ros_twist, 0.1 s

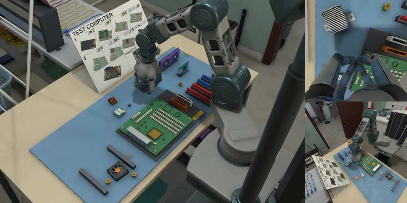R 529 -39 87, 0 0 -100, -88 48 0, 11, tips 0 -14 157, 15 0 157, 0 16 157, -15 0 157. Base. Camera -167 724 1070, 46 -52 -72, -75 -66 1

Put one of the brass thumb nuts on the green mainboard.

twist: {linear: {x: -0.108, y: -0.050, z: -0.039}, angular: {x: 0.04, y: -0.02, z: 0.23}}
gripper: {position: 0.000}
thumb: {thumb_x: 0.000, thumb_y: 0.000, thumb_z: 0.000}
index: {index_x: 0.000, index_y: 0.000, index_z: 0.000}
middle: {middle_x: 0.000, middle_y: 0.000, middle_z: 0.000}
ring: {ring_x: 0.000, ring_y: 0.000, ring_z: 0.000}
cmd_vel: {linear: {x: 0.000, y: 0.000}, angular: {z: 0.00}}
